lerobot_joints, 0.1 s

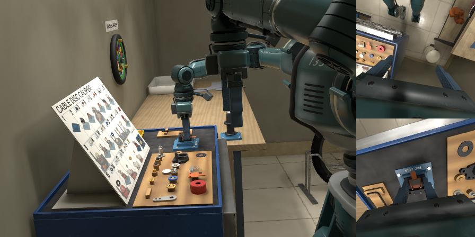R joints 87 77 -93 104 88 -85 31, 411 -410 41, -1 0 -100, 8 100 0, 36. L joints 132 51 -98 120 -55 98 -110, 326 184 263, 0 0 -100, 0 100 0, 110. Torso joints 465. Base. Camera 419 953 466, 1 -97 -26, -100 1 -8
{"right_j1.pos": 87.5, "right_j2.pos": 77.5, "right_j3.pos": -92.8, "right_j4.pos": 104.1, "right_j5.pos": 88.4, "right_j6.pos": -85.3, "right_j7.pos": 31.2, "right_grip.pos": 33, "left_j1.pos": 131.7, "left_j2.pos": 50.6, "left_j3.pos": -98.1, "left_j4.pos": 120.3, "left_j5.pos": -55.1, "left_j6.pos": 97.8, "left_j7.pos": -109.8, "left_grip.pos": 100, "t1.pos": 465.4, "forward.pos": 0.0, "left.pos": 0.0, "turn_left.pos": 0.0}

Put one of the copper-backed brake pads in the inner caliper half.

{"right_j1.pos": 88.4, "right_j2.pos": 77.6, "right_j3.pos": -92.0, "right_j4.pos": 104.3, "right_j5.pos": 88.9, "right_j6.pos": -86.9, "right_j7.pos": 31.3, "right_grip.pos": 33, "left_j1.pos": 131.7, "left_j2.pos": 50.7, "left_j3.pos": -98.1, "left_j4.pos": 120.3, "left_j5.pos": -55.1, "left_j6.pos": 97.8, "left_j7.pos": -109.8, "left_grip.pos": 100, "t1.pos": 465.4, "forward.pos": 0.0, "left.pos": 0.0, "turn_left.pos": 0.0}
